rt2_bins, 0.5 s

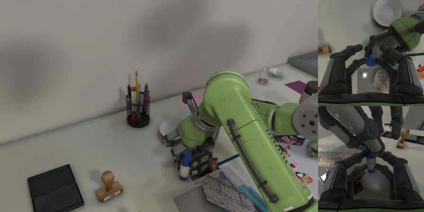R 462 -185 42, 21 95 -24, 98 -21 1, 19, tips 19 -17 146, 18 18 146, -18 16 146, -18 -16 146. L 474 -190 99, 29 -34 -90, -79 -61 -2, 37, tips 18 27 147, 18 -27 147, -18 -18 145, -18 17 145. Camera 422 312 566, 20 -80 -56, -96 -26 3

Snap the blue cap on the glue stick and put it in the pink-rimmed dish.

0 128 128 128 128 128 128 247 128 128 128 128 128 128 128 128 128 128 128 128 128 128 128 128 128 128 180 128 128 128 128 128 128 128 116 131 128 141 131
